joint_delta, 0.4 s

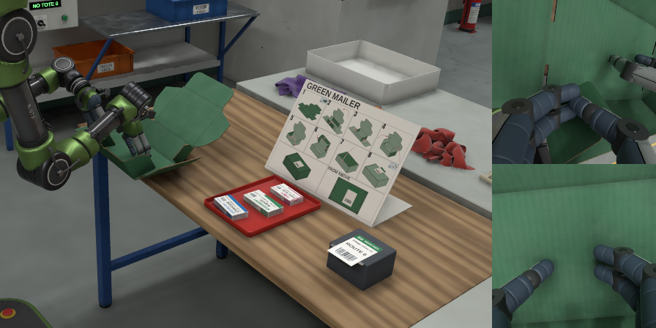R joints -16 8 101 33 -85 108, 543 -36 802, 22 -3 -97, -4 -100 2, 40, tips 0 -29 146, 12 28 146, -12 28 147. L joints 5 1 106 70 -92 100, 498 85 836, 16 -48 -86, 4 -87 50, 0, tips 0 2 143, 12 -3 145, -12 -3 146. Torso joints 564. Base. Camera -458 -1594 1748, 61 65 -46, 75 -65 7

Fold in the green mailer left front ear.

R506493488514516484502t500500499i500500500m500504503 L496498501501505502500t500502501i500499500m500500499 T499 B500500500
